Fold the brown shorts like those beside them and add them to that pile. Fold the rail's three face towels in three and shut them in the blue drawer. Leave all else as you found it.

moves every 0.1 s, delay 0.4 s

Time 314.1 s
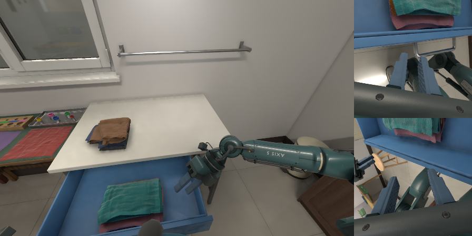C536 R503620306434569471566572522047e608570294 L424638269545579542590460480018e369539204

Le499496507
hold
Le499497505
hold
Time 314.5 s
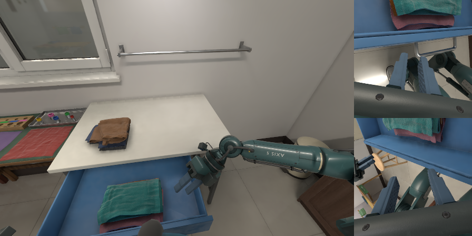C536 R503620306434569471566572522047e608570294 L423638269545579542589460480018e368537207

Le499496507
L500500501
hold
Le500499504
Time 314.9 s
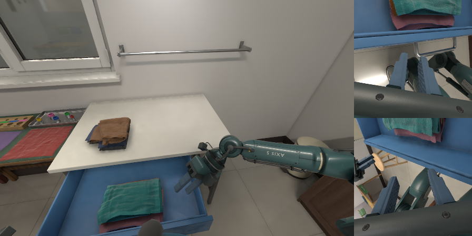C536 R503620306434569471566572522047e608570294 L423638269545579542589460480018e368536209

hold
hold
Le500499504
L500500500
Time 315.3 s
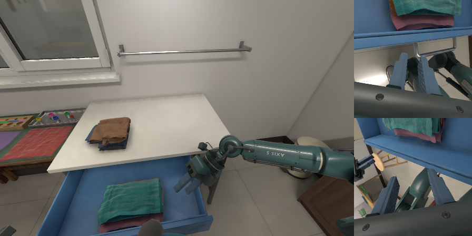C536 R503620306434569471566572522047e608570294 L423638269545579542589460481018e367535211

L500500500500500501500
hold
Le500498505
hold
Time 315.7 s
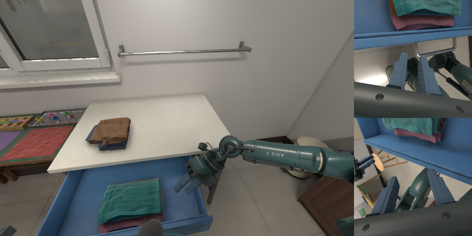C536 R503620306434569471566572522047e608570294 L424638269545579542589460481018e367534213

hold
hold
L500500501
Le499497505
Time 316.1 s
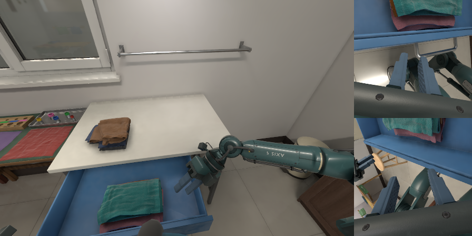C536 R503620306434569471566572522047e608570294 L423638269544579542590461480018e367534213

hold
hold
hold
R500499499500500500506 L500502499501500500500e500503498
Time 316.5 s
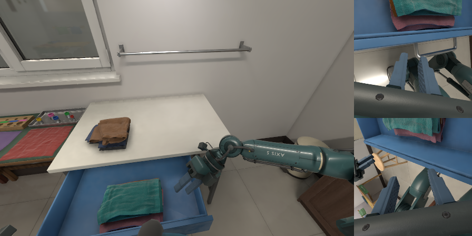C536 R503620306434569471566572522047e608570294 L424638269544579542590460481018e367533214

R502496499 L501507496504499502500e500510492
R504494499 L502511495507498504500e500517487
R505493499501500500508 L504511495509497504500e500518491
R506491498 L505515496510497504500e499522498
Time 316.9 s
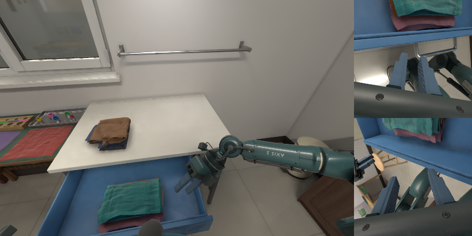C536 R503620306434569471566572522051e608570294 L423638269544579542590461480018e367533215

R507488497501500501506 L506521497511497504500
R508486497501500501500 L506525500512497504500
R508486497502499500500 L506527500511497504500
R507489498501499500503 L505524500509498503500
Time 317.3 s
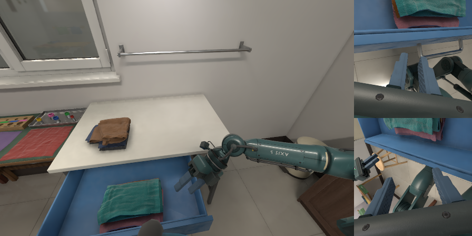C536 R505617305434570472566572523061e611568293 L425643267538576552593468480018e367541211

R506492498 L504519501506499502500
R504495499500500500500 L502511501503499502500
L501505500
hold
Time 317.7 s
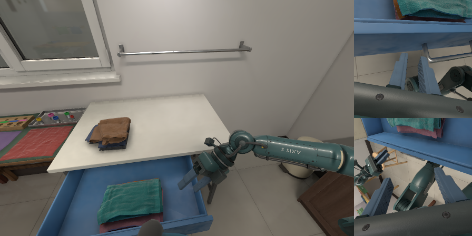C536 R508612304434570473565572525070e613565291 L427653267532570564595476479018e367552213

hold
L500500501
L499500505
L497500511
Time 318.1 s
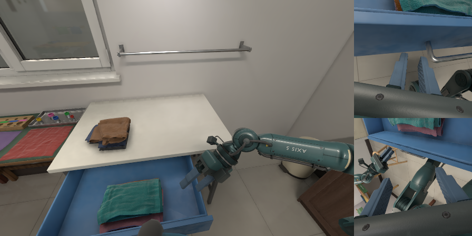C536 R509610304434570473565572525070e615564290 L428657267530568567596479479018e368559214

L496500517501500500500
L497500520
L497500522501500500500
L496500523502499501500
L496500530e501507510
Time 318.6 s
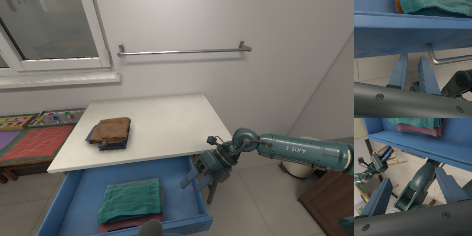C536 R509610304434570473565572525070e615564290 L427657269530568567596479479018e368560215

L496500529503498501500
L497500529504499501500
L497501529504499502500
L497501529503499502500
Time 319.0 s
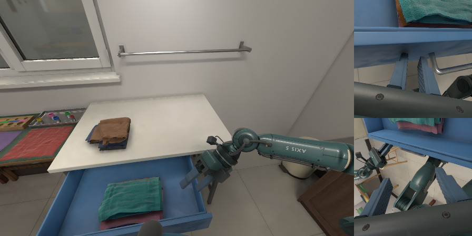C536 R509610304434570473565572525070e615564290 L426657278529567568596479480017e368562218

L498501528503499501500
L498501529503499501500
L498501529503499501500
L499502529503499501500
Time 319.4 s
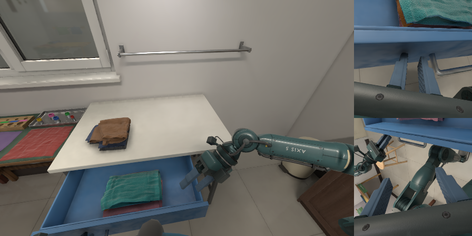C536 R509610304434570473565572525070e615564290 L425658286527566571596481481018e369564220

L499502528503499501500
L499502528503499500500
L500502528503500500500
L500502528502500500500e504509515
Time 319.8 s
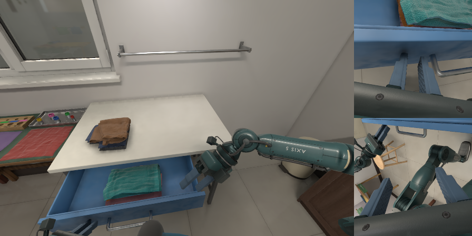C536 R509610304434570473565572525070e615564290 L423658297524564574597484483019e370569224

L500502528502500500500e504508516
L500502528503499501500
L500502528
L500502528502500500500
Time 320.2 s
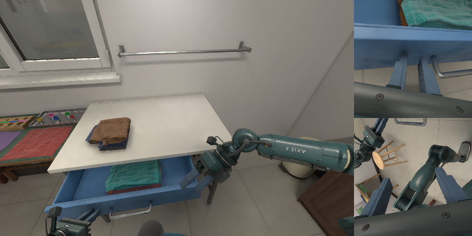C536 R509610304434570473565572525070e615564290 L422658306521561576598486484019e371571226

L500502528503500500500
L501502528503500500500
L501502527502500500500
L501502527502500500500
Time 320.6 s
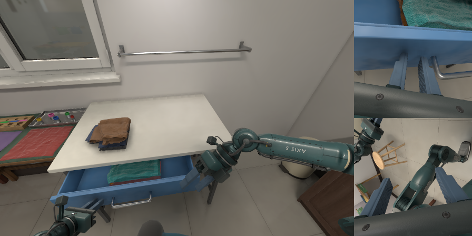C536 R509610304434570473565572525070e615564290 L420658317518559579598488486019e373575233

L501502527502500500500
L502502526502500500500e508508515
L502502523502501500500e507506514
L503502518502501500500
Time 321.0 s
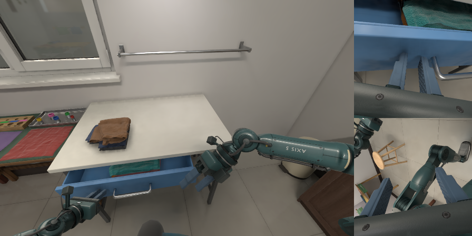C536 R509610304434570473565572525070e615564290 L419658325516557581599490488019e375577236

L504502514
hold
hold
L505502505
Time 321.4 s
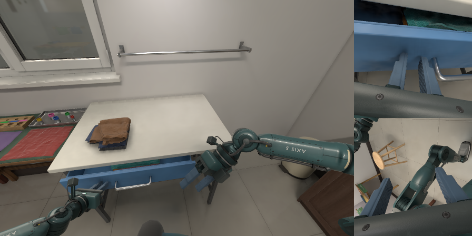C536 R509610304434570473565572525070e615564290 L418659334514554583599491489019e377580241

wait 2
L505502507
L504502509
L504502510
L505502510
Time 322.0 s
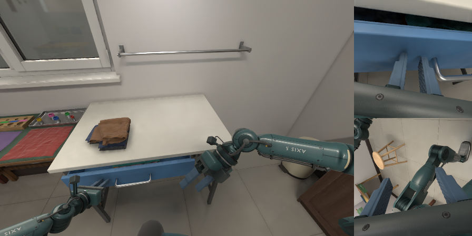C536 R509610304434570473565572525070e615564290 L417659336513553584599492490020e378581242

L505502509
L505502509
L505502509
L505503510
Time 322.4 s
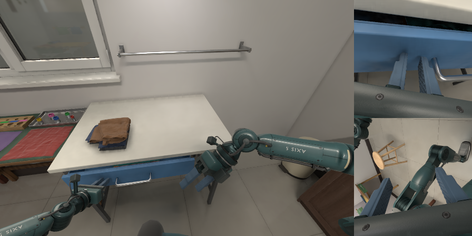C536 R509610304434570473565572525070e615564290 L417659338513553584599492490019e378581243

L505503510
L505502510
L505502510
L505502510500503499500
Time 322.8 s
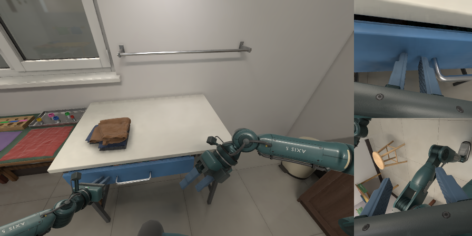C536 R509610304434570473565572525070e615564290 L417659340513553584599492490020e379581244

L505502509
L505502509
L505503510
L505503510
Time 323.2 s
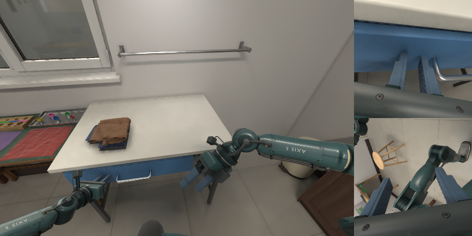C536 R509610304434570473565572525070e615564290 L417659342513553584599492490020e379582245

L506503509
L506502509
L505503509
L505503510
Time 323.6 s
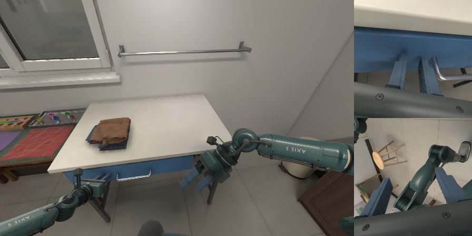C536 R509610304434570473565572525070e615564290 L416659344514553584599492489019e380583247

L505503509
L505502509
L505502509
L505502511
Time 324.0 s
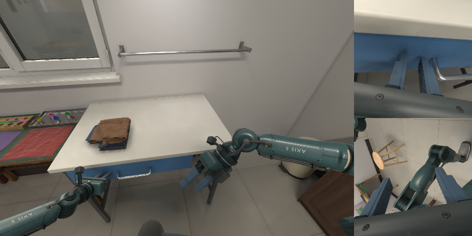C536 R509610304434570473565572525070e615564290 L416659346514553584599492489019e381583248

L505502513
L500501501500500500500
hold
hold
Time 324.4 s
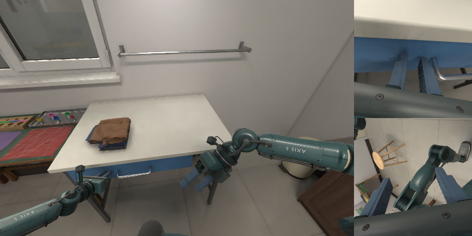C536 R509610304434570473565572525070e615564291 L416659348514553584599492489019e381583249

hold
hold
hold
L502501494499501500503
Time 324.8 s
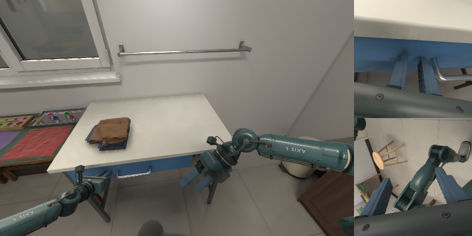C536 R509610304434570473565572524070e615564290 L416659347513553584599492490018e381583248

L503500486499502499509
L502498476499502499500
L502496471499502499508
L502495469498502499500
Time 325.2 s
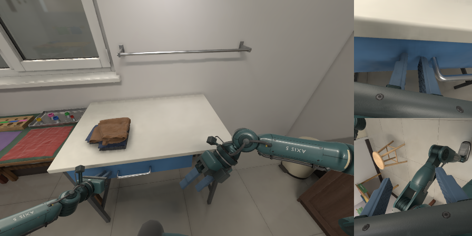C536 R509610304434570473565572525070e615564290 L416659347513553584599492489020e381583248

L502494469497502499508
L501492470497502499500e488482486
L500491471496502498509
L499488472496502498500
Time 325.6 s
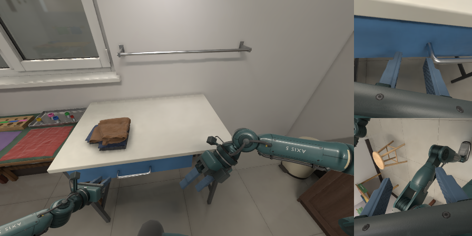C536 R509610304434570473565572525070e615564290 L417658337516554582599491487036e378581242

L499487472496502499509
L498485472496502499500
L496483473496502498507
L496484476497502498500
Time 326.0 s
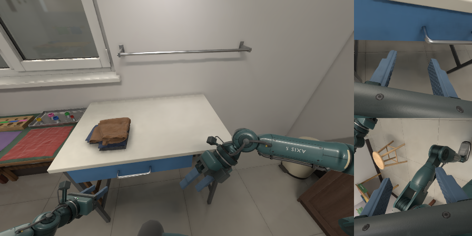C536 R509610304434570473565572525070e615564290 L417654323520559578598487485052e372572233

L496485479497502499500
L497488485
L498492490499501500500
L499496495
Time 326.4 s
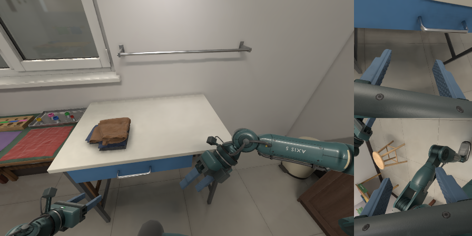C536 R509610304434570473565572525070e615564290 L416648312523562575597485483068e369564228

L499499499499500499503
L500500500
L500500500500500500500
hold
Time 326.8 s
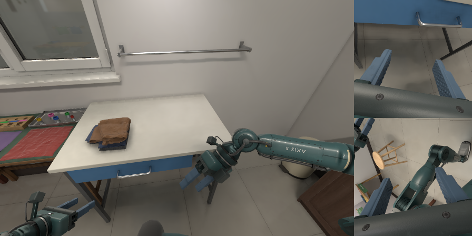C536 R509610304434570473565572525070e615564290 L415643306524564573597484482068e367557222

hold
hold
hold
hold
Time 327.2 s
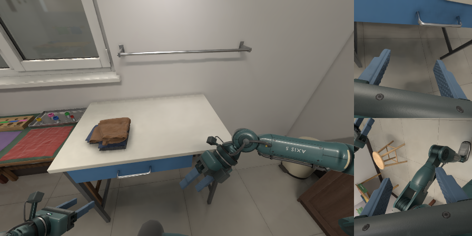C536 R509610304434570473565572525070e615564290 L415643306525564573597483482071e367557222

L499501500
hold
L500500500
hold
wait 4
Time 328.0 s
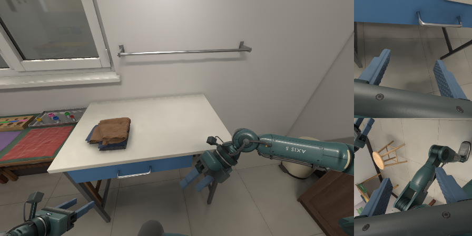C536 R509610304434570473565572525070e615564290 L415643306525564573597483482071e367557222

hold
hold
hold
hold
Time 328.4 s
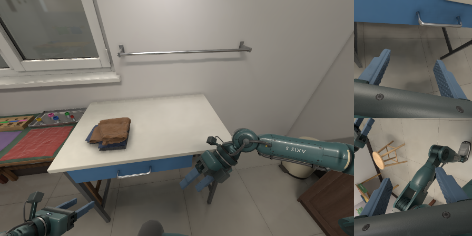C536 R509610304434570473565572525070e615564290 L415643306525564573597483482071e367557222

hold
hold
hold
hold
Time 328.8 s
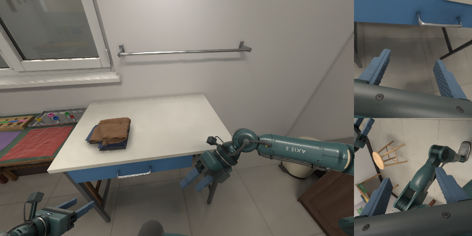C536 R509610304434570473565572525070e615564290 L415643306525564573597483482071e367557222

done
